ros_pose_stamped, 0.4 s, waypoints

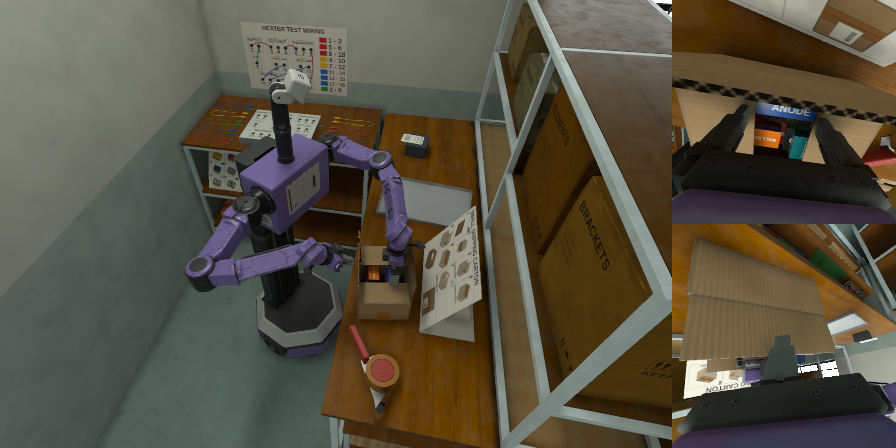R 449 -151 202, 27 67 -70, -93 38 0, 0. L 575 -41 118, 0 0 -100, 55 -84 0, 94. Base. Camera 927 -859 1276, -42 56 -72, 81 59 -1
right_pose: {position: {x: 0.4491, y: -0.1511, z: 0.2024}, orientation: {x: -0.514, y: 0.764, z: 0.220, w: 0.323}}
right_gripper: {position: 0.0000}
left_pose: {position: {x: 0.5753, y: -0.0411, z: 0.1184}, orientation: {x: 0.959, y: 0.285, z: 0.002, w: 0.000}}
left_gripper: {position: 0.0940}
base: {forward: 0.0000, left: 0.0000, turn_left: 0.000}

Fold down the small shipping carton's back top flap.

right_pose: {position: {x: 0.4868, y: -0.1232, z: 0.1901}, orientation: {x: -0.516, y: 0.768, z: 0.215, w: 0.313}}
left_pose: {position: {x: 0.5756, y: -0.0410, z: 0.1148}, orientation: {x: 0.959, y: 0.285, z: 0.000, w: 0.001}}
base: {forward: -0.0001, left: 0.0000, turn_left: 0.000}
